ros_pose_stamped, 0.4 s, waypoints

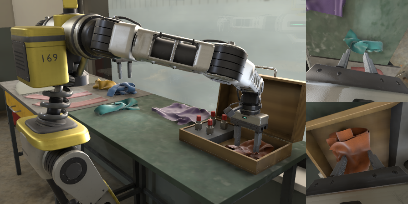R 459 -381 786, -1 0 -100, 1 100 0, 63. L 419 294 931, 0 0 -100, -100 7 0, 40. Base. Camera -343 -896 1207, 59 76 -28, 78 -62 -1
right_pose: {position: {x: 0.4588, y: -0.3814, z: 0.7860}, orientation: {x: -0.005, y: -1.000, z: -0.001, w: 0.003}}
right_gripper: {position: 0.0631}
left_pose: {position: {x: 0.4188, y: 0.2944, z: 0.9314}, orientation: {x: 0.680, y: -0.733, z: 0.000, w: 0.002}}
left_gripper: {position: 0.0395}
base: {forward: 0.0000, left: 0.0000, turn_left: 0.000}

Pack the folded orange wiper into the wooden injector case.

right_pose: {position: {x: 0.4588, y: -0.3813, z: 0.7834}, orientation: {x: -0.005, y: -1.000, z: -0.002, w: 0.003}}
right_gripper: {position: 0.0721}
base: {forward: -0.0001, left: 0.0000, turn_left: 0.000}
